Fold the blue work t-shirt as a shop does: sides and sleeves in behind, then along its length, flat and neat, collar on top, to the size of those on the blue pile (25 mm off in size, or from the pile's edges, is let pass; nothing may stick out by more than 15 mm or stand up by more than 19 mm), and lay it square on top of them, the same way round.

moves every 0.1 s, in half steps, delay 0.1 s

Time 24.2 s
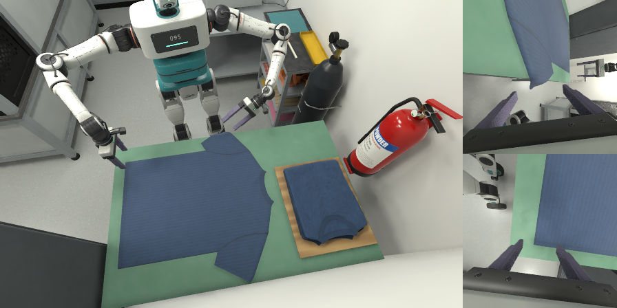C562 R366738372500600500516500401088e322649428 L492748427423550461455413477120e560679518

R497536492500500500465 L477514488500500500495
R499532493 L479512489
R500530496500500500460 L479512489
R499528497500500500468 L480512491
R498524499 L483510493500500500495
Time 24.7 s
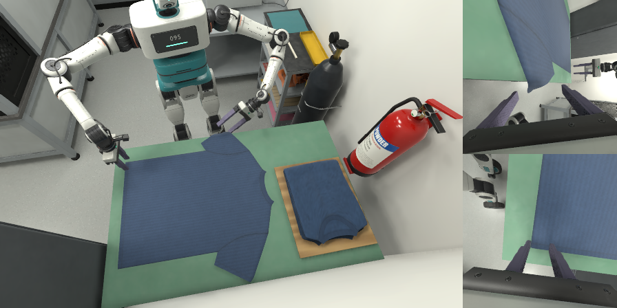C562 R365749370500600500516500401039e324653426 L485753424423550461455413477115e559682513

R500520500 L486508492
R500518500 L488508493
R500516500 L487508495
R501514498e497516501 L489506495
R501512498 L491506496
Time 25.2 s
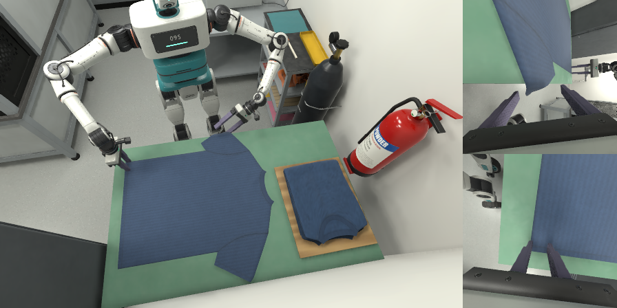C562 R365754370500600500516500401038e325655425 L481755422423550461455413477110e557685510

R498510499 L493506497
hold
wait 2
R500504500500500500496 L501500498500498500480
hold
L498498499500500500500
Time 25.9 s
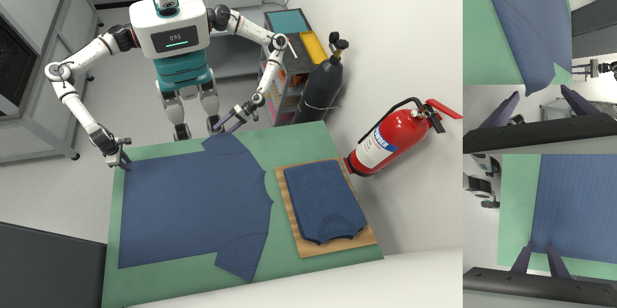C562 R365755370500600500516500401038e325657425 L480756422423550460455413477110e557685509

hold
R499504502500500500497
L500500500
R498504504502500501500
hold
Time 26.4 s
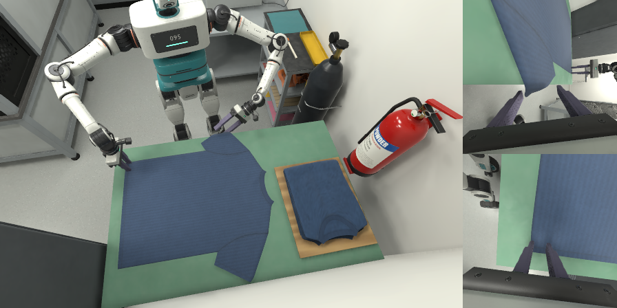C562 R365755369500600499516499401032e324657425 L480755422423550460455413477090e557685509

R499506502502500501497 L500500500500500500480
hold
hold
hold
R498504504500500500496 L500498500500500500482
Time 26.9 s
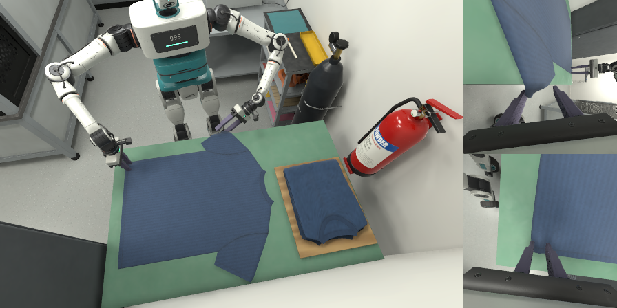C562 R365755369500600500516500401029e325657425 L480755422423550460455413477070e557685509

hold
R497504503502500501497
hold
R499506502502500501497 L499500497500500500484
L499498497
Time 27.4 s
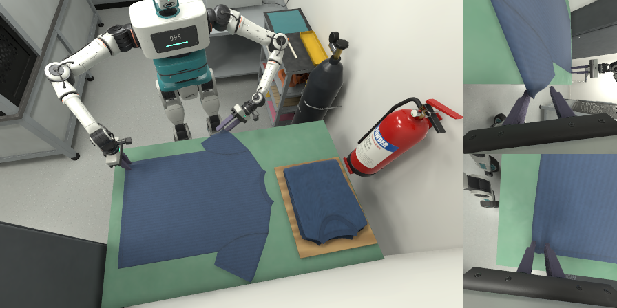C562 R365755369500600499516500401021e325657425 L480755422423550460455413477043e557685509

L500498500
hold
hold
R499504502501500498494 L498500499500500500484
hold
R497506503502500501500
